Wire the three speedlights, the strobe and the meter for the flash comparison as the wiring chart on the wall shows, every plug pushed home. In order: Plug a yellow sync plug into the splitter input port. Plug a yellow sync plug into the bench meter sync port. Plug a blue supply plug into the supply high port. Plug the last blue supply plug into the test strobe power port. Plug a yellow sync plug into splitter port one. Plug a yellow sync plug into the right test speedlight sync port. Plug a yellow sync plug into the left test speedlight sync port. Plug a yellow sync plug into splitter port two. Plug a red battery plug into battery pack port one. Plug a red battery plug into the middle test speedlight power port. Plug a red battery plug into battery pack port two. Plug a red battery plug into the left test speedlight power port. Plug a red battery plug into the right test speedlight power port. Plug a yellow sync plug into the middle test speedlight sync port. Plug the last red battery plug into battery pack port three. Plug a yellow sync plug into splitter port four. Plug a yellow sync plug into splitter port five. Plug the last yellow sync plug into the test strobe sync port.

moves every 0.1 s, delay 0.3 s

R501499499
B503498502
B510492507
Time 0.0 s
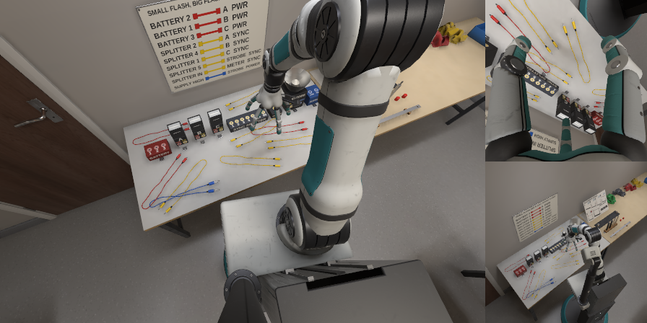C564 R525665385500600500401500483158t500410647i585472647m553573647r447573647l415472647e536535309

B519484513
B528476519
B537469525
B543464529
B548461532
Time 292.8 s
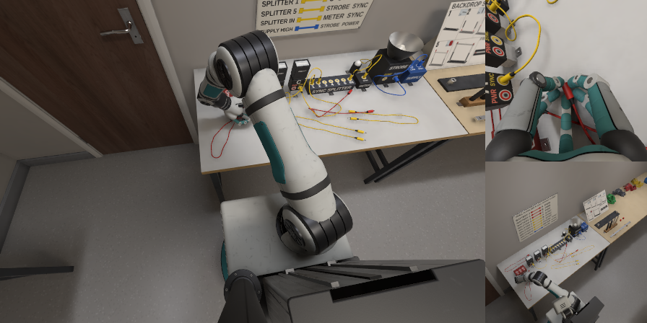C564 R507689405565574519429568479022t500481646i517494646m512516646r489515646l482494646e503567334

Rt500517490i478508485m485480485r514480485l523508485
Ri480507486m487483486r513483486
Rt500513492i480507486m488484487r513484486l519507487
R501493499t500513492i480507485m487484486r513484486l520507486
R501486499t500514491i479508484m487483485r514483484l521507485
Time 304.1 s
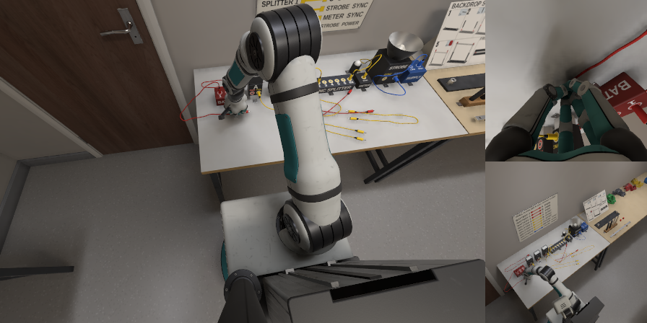C564 R492691412500596528502472596000t500497646i509497648m505505651r495505650l490497647e517554331

R501487499t500487501i506498498m506509498r494509498l495498498
Rt500487500i507498498m506509498r494509498l493498498
Rt500489500i508497499m506508499r494508499l492497499
hold
Rm502503500
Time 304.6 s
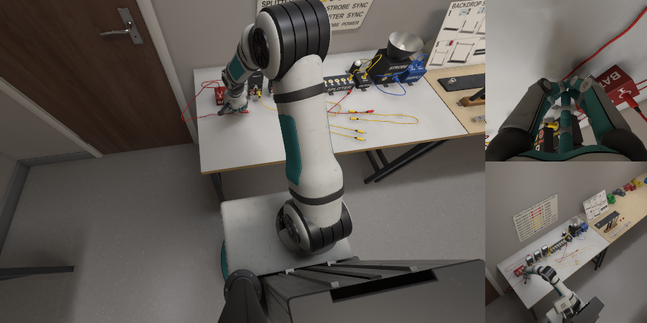C564 R492684411500596528502472596009t500488646i514496647m508510647r492510647l486496647e519551328

Rr499501501
hold
hold
R502497500500494498500t500499500i501500500m500501500r500501500l499500500
R503496500499487496500
R505496501497479493500
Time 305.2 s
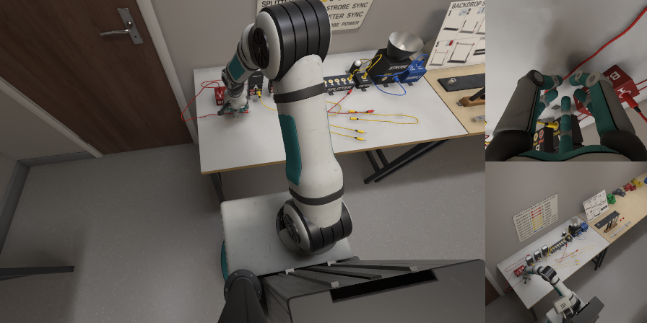C564 R492684411500596527502473596030t500477646i522493646m514518646r486518647l479493646e519551328

R506496501496474492500
R507497501495472492500
R507498501495472492500
R507498501495471492500
R507498501495471493500
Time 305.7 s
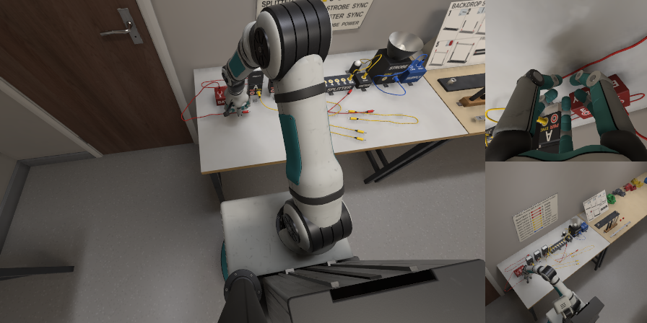C564 R494683412502597524472477593031t500476646i522493646m514519646r486519647l478493646e519551328

R507498501495471494500
R507499501494471494500
R507500501494471495500
R506500501494471496500
R507500501494471496500
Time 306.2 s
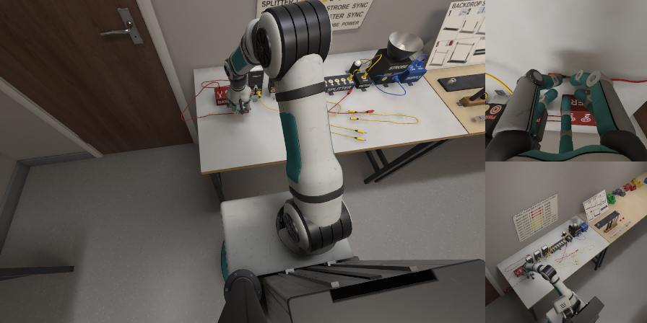C564 R497682412504599516426492567031t500476646i522493646m514519646r486519647l478493646e520552330

R507501501494471497500
R507502500493471498500
R506502501493471498500
R505502501495476499500
R504503500496483499500
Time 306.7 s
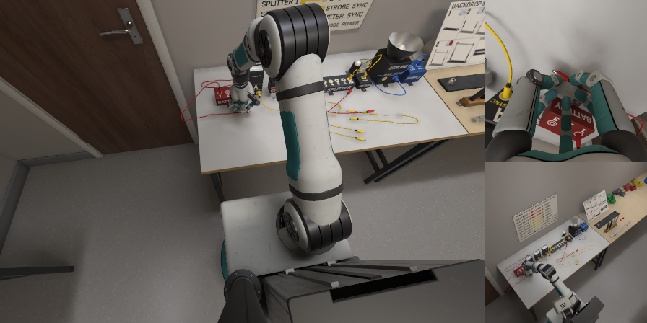C564 R500683413506599509403503525031t500476646i522493646m514519646r486519647l478493646e521555333

R502501499498491500500
hold
R501499499
hold
hold
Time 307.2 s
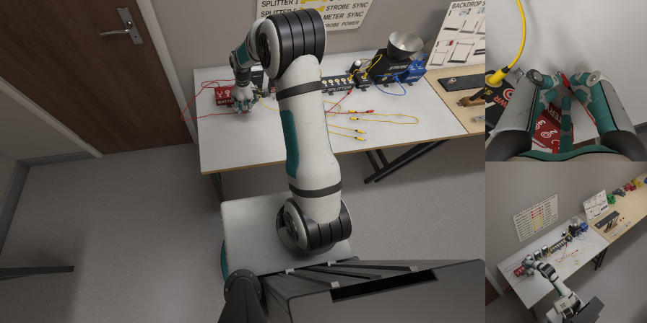C564 R502685413506600501402506482031t500476646i522493646m514519646r486519647l478493646e522558336

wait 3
R503506502500504500500
R504513503500508500500
R503514502500506500500
R502510501
R502507500
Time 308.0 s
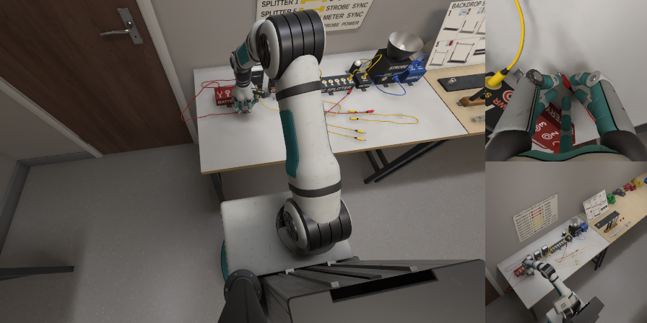C564 R502685414506600501402506484031t500476646i522493646m514519646r486519647l478493646e522559337

R503505500t500501500i499500500m499499500r501498500l501500500
R503502500t500504500i496501500m498496500r502496500l504501500
R503500499
R503499499t500501500i498501499m499498499r502498499l502501499
R503499499500500499500t500501500i497501499m498498499r502497499l502501499
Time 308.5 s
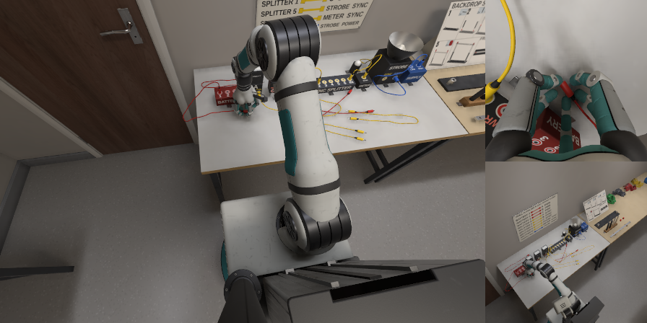C564 R504691414506600500401506489030t500477646i522493647m513519646r487519647l478493646e521562339

R501498499501500492500
R499498499502500484500
R496497499503500479500
R496497499503500476500
R496497499503500475500
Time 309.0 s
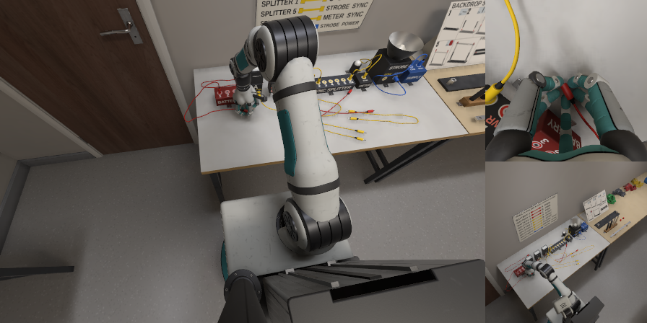C564 R504691414514599501402514489023t500479646i517494646m512515646r489515646l482494645e520563339

R496498499503500475500
R496498499503500476500
R496498499503500478500
R498499499502500486500
hold
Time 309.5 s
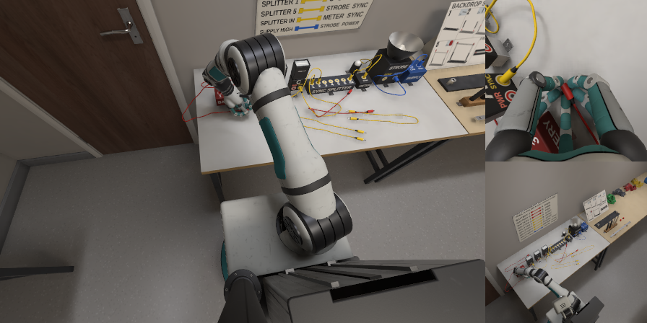C564 R503690414554584506417555491023t500479647i517494646m511515646r489514646l482494645e507571340

Rt500502499m499499499r502499499l501500500
hold
Rt500504498i496501498m497496498r504496497l504501498
Rt500513493i483506490m489485490r511485489l517506490
Rt500522486i471510478m481475478r518475478l529510479
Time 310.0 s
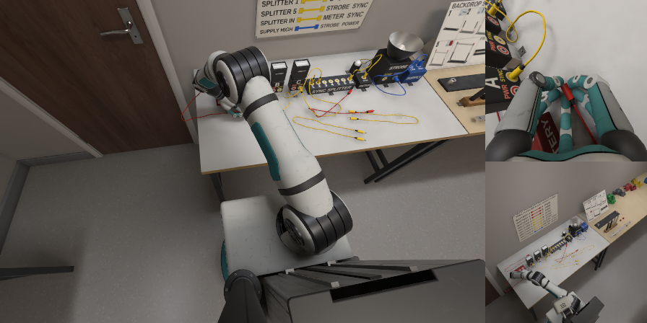C564 R503689414567573508427568492022t500480646i517494646m511515646r489514646l482494645e501579341

Rt500525482i468510471m480473471r519473472l531510472
Rm482475474r518475474l530509473
Rm483476476r518476476
R501498499r517476476
R501492499
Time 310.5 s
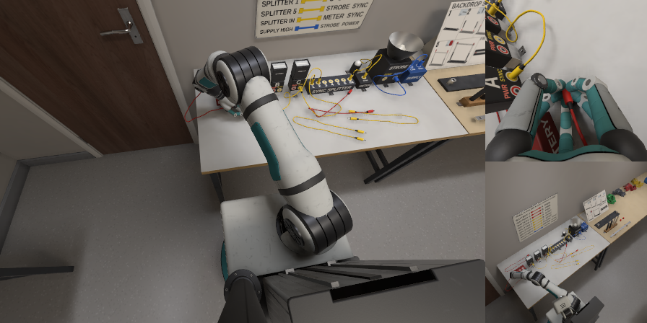C564 R503689414567573508427568492007t500486643i511497642m506508642r494508642l489496642e501579341

R501485499i469509472m483477477l530509473
R501481499
R501483499
R501489500i469508472r517477477l531509472
hold
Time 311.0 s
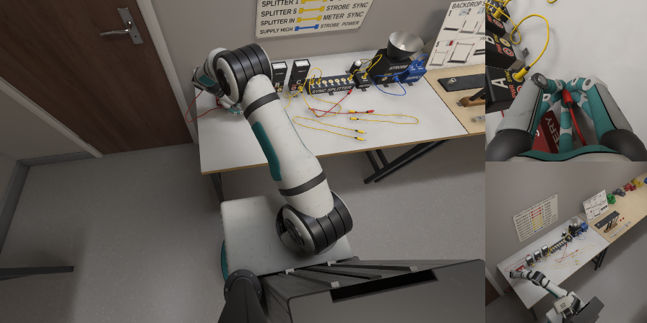C564 R503687414567574508427568492007t500486643i511497642m506508642r494508642l489496642e501577340

hold
R501499499
R501500499
R501505499i468508471m484477478r516477478l531509471
R501510499t500518488i474507480m487482485r512482485l525507480
R501508499t500506496i490503494m495493495r505493495l509503494
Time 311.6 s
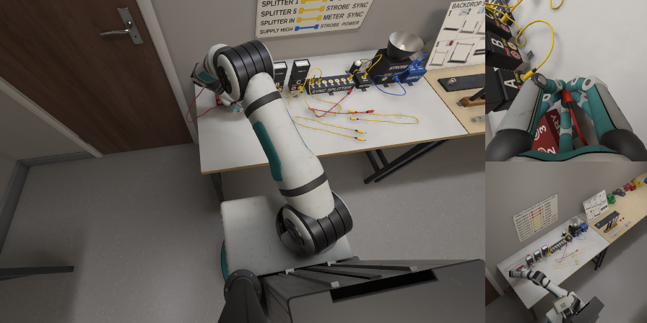C564 R503682414567574507427568492007t500486643i511497642m506508642r494508642l489496642e502574339

R501503499t500499500i500501500m500500499r501500500l501500500
Ri500500499m500500499r500500499l499500500
Ri500500499m500500499r500500499
Rt500500499i500500499m500500499r500500499l500500499
Rt500498499i502499499m501501499r499501499l498499499
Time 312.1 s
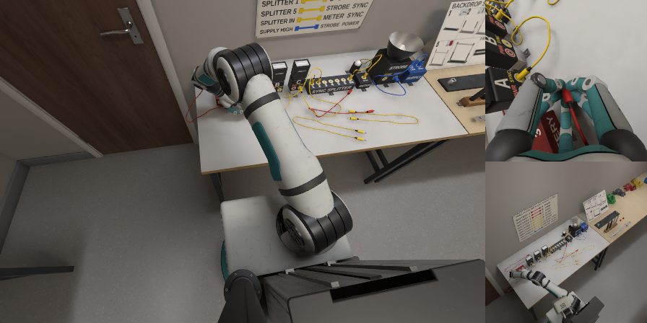C564 R503686414567573507427568492010t500484644i512496643m507509643r493509642l488496643e501576340

Rt500492500i509497501m505508501r494508501l491497501
Rt500488502i513496503m508511503r492512503l487496503
Rt500492503i510497504m507510504r493510504l490497504
R501498500l494498503
R499493499i502499501
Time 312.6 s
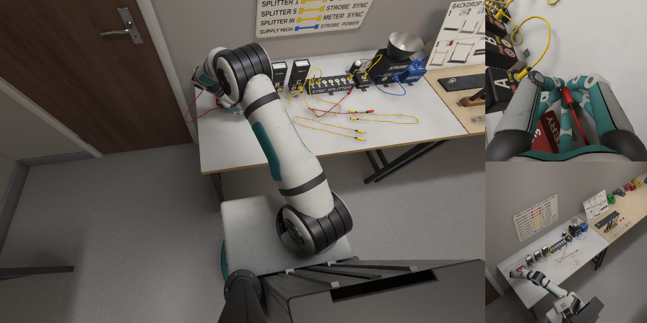C564 R503686414567574508427568492017t500481643i516495643m509512642r491512642l484495642e501576340

R497487499r499501501
R496484498
R497486498
R498491499r500501500
hold
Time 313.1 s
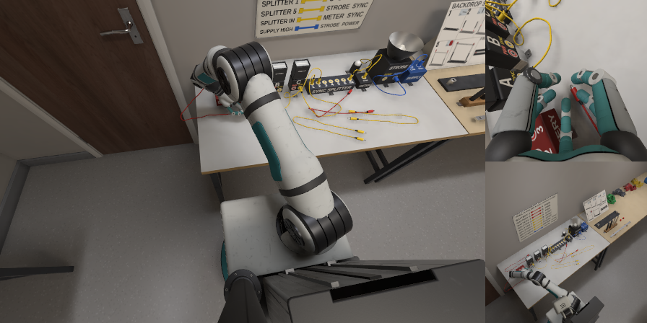C564 R502683414567574508427568492039t500472646i526492646m516522646r484522646l474492646e501575339

hold
hold
R502498499498500506500t500502500i499500500r501499500l501500500
R503498499496500513500t500504500i496501500m498497500r502496500l503501500
R505499500494500521500
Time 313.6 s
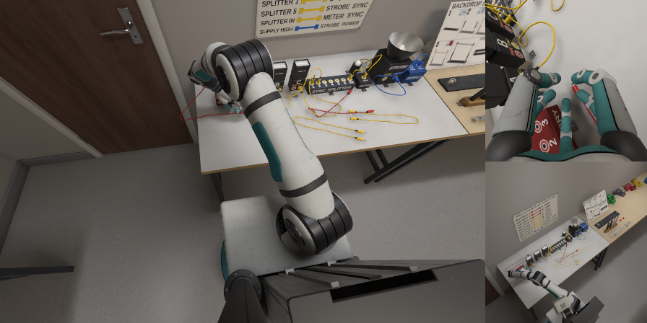C564 R501679414567574508427568492039t500472647i526492646m516522646r484523646l474492646e501573338

R506502500494500528500t500501500i500501500m500501500r500499500l501500500
R507505501496501531500t500504498i495502498m497497498r503496498l505502498
R506507500498501530500t500501500i499500500m500500501r501499500l501500500
R505507500500501525500t500501500i499500500m499499500r501499500l502500500
R504506500502501519500t500503499i495501498m497496498r503496498l505501498
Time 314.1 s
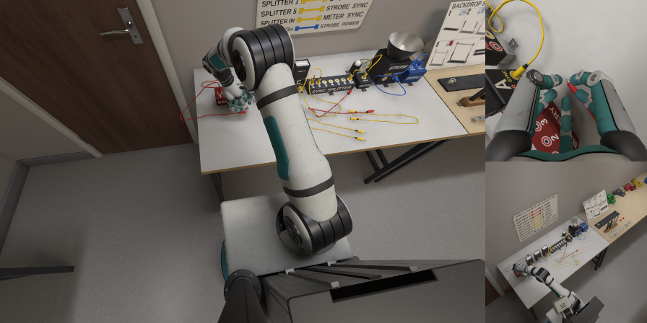C564 R502681414539592501409539487034t500476646i523493646m515521646r485520646l477492646e510565337

R503504499501501510500t500499501i501500501m500499501r500501501l499500501
R502501499m500500501
R501500500500500501500
Rt500499500
R501499499
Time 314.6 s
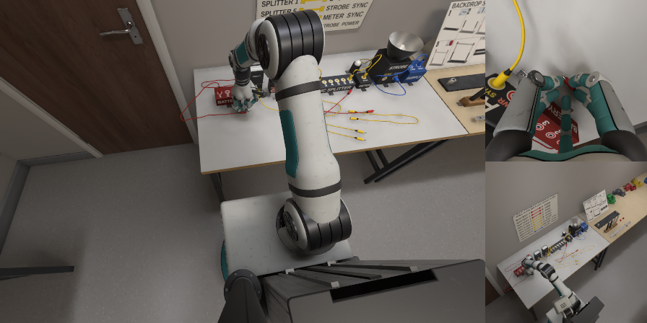C564 R502684414507600500401507489028t500478646i520493646m513518646r487517646l480493646e521559337

hold
hold
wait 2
R498502498500497500500
R495505498500494500500
R495508498500495500500
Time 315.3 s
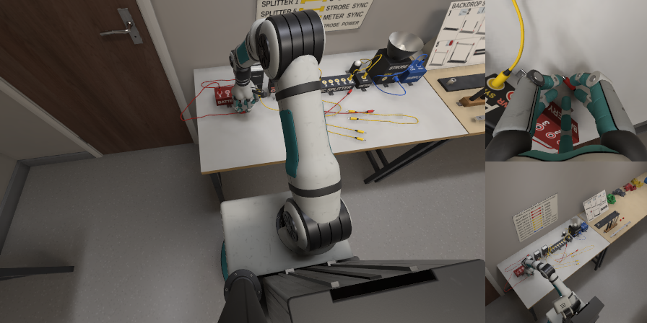C564 R502685414506600500401506489031t500476647i522493647m513519646r486519647l478493647e522559337

R498508498
R500508498
R501508499
R502507500
R503505500t500502500i498500500m499499500r501498500l502501500
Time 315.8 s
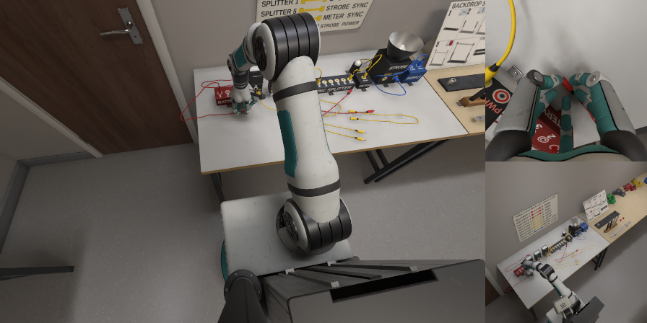C564 R500688413507600501402507483031t500476647i522493647m513519646r486519647l478493647e520561337

R503502500t500501500i499500500
R503501499t500502499i497501498m498498499r502497498l503501498
R503500499t500502499i497501498m498498499r502497498l503501498
R503500500i497501499m499498499
R503499500r501499500
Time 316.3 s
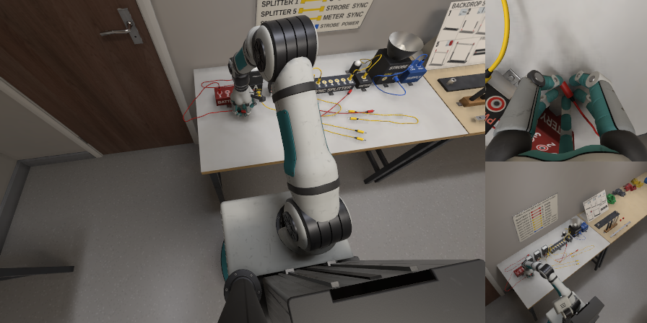C564 R501691414506600501402507483028t500477647i521493647m513518646r487518647l479493647e520562339

R503499500501499499500l501500500
R501498499502499492500
R498497498503500485500
R496497498504500479500
R497497499504500477500
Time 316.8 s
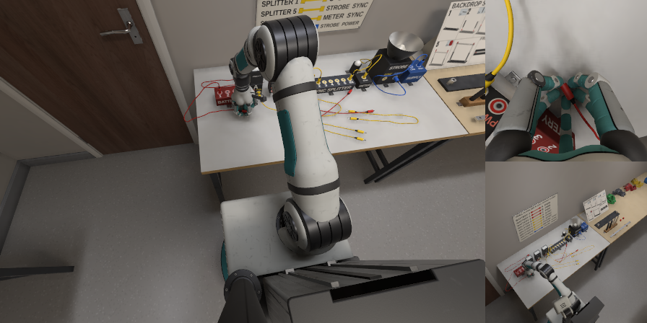C564 R502692414507600501402507482025t500479646i518494645m512517646r488516646l482494645e520562339

R497497499504500476500
R496498499505500476500
R495498499505500476500
R496498499504500478500
R498499499503500486500
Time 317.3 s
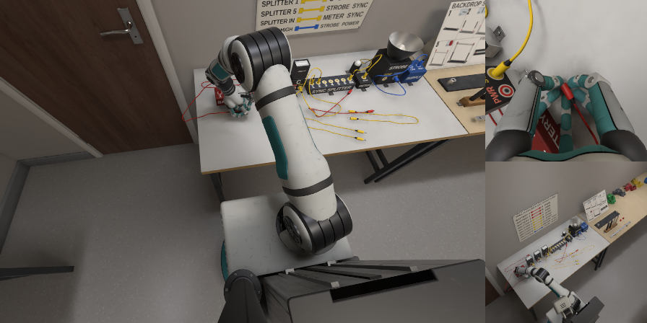C564 R501690414542591507411542484025t500479646i518494645m512516646r489516646l482494645e509568338

hold
hold
R502499499
Rt500500501i501500501m500501501r500500501l498500501
R501499499t500499501r500500501
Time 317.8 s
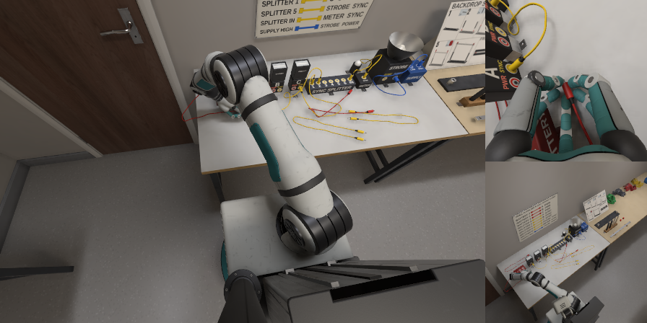C564 R500689414567574512427568487024t500479646i518494645m512516646r489516646l482494645e500577339

Rt500506497i492503496m495493496r506492495l508502496
Rt500502500i499500501m499499500r501498500l501500501
Rt500503501i498501502m501501501r499501501l502500502
Rt500501502i499500502l500500502
Rt500504501i496501501l504501501
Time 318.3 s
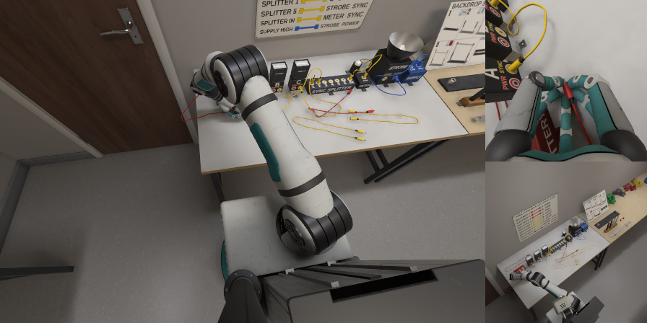C564 R500689413566574512427568487022t500480646i517495645m511516646r490514646l482495645e500577339

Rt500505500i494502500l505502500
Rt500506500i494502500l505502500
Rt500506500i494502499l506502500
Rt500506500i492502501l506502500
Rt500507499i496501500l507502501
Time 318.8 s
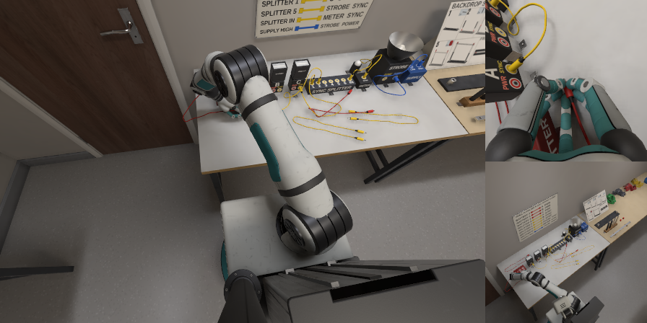C564 R500689413566574512427568487020t500486647i512496648m512517647r489515647l487496647e500577339

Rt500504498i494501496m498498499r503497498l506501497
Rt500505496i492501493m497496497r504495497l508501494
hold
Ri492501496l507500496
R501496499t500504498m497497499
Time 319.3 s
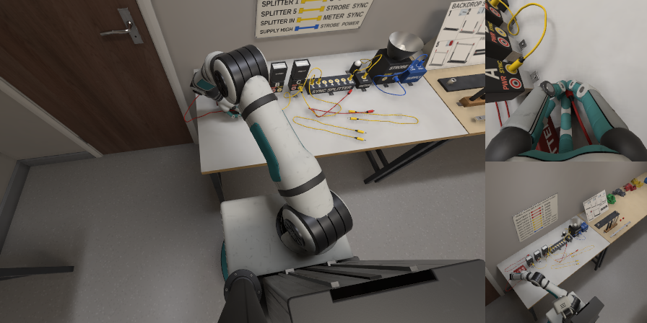C564 R500689413566574512427568487017t500491648i510499649m512516647r489515647l490499649e500577339

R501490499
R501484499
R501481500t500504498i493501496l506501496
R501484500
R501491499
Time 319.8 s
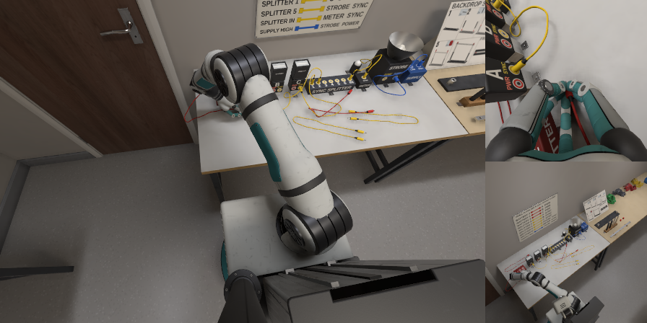C564 R500687413566574512427568487015t500491647i510499648m511515646r489514646l490499648e500576339

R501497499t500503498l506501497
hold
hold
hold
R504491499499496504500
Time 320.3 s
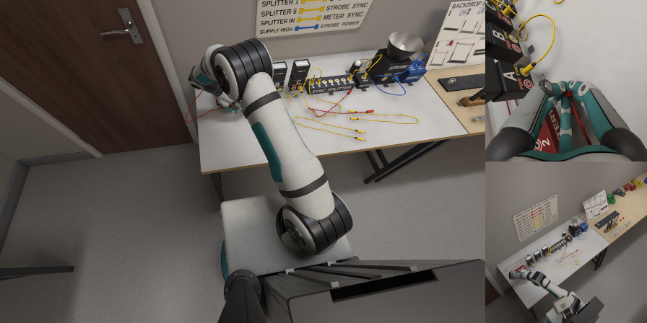C564 R500682414566574512427568487015t500491647i510499648m511515646r489514646l490499647e501572337

R509483500497491509500
R515477500497485515500
R519478500497480518500
R522480501499477519500
R523485501501477518500i494502496
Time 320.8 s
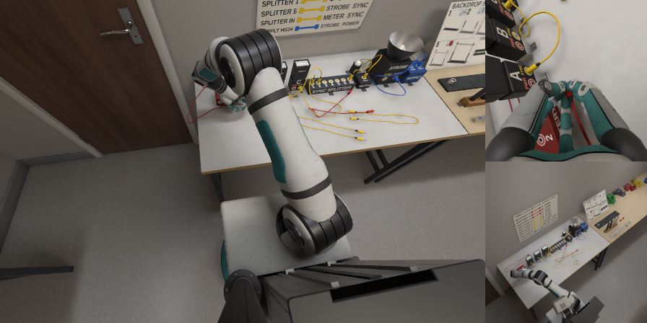C564 R502679414561578515425563481015t500491647i510499648m511515646r489514646l490499647e504567335

R525490501505476517500l505501497
R526494501508476515500
R526496500511476512500
R525498501512477508500
R518499501510484504500
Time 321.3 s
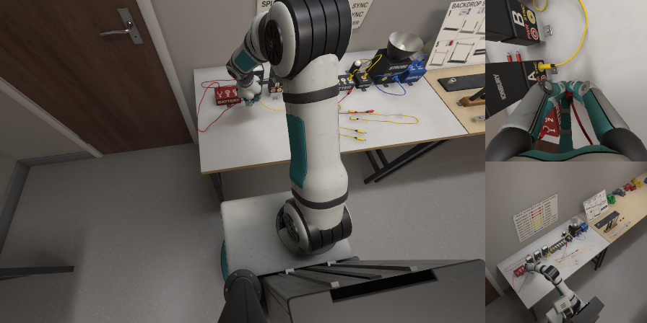C564 R513671415519592535424537446015t500491646i510499647m511515646r489514646l490499647e523546323

R510500501507491502500
R506501500504495501500
R506500501504496500500
R506500500503495500500
R504500498503495500500
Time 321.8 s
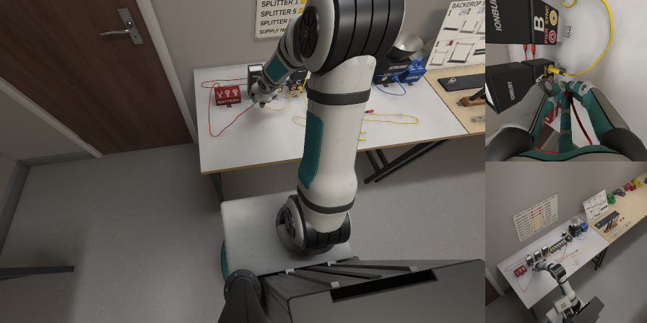C564 R521670417497585552439540432015t500491646i510499647m511515646r489514646l490499647e533540318

R504500499503495501500
R506500500504496500500
R507500500504496499500
R507500500505495499500t500502498
R512503502510491499500
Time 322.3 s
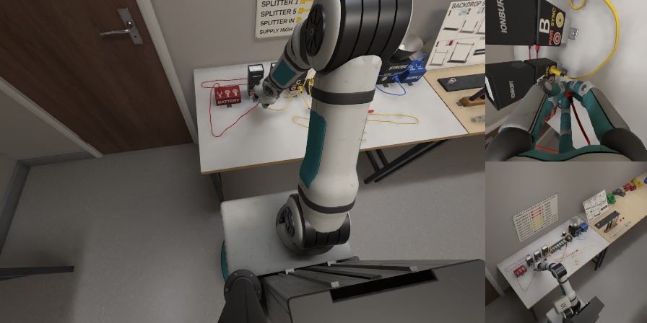C564 R523671417492582556445543429015t500491646i510499647m511515646r489514646l490499647e536540318

R520507503517486498500
R524511504522485497500
R525512506524487495500i494502497
R523515509525489492500
R521519512525492489500l505502497
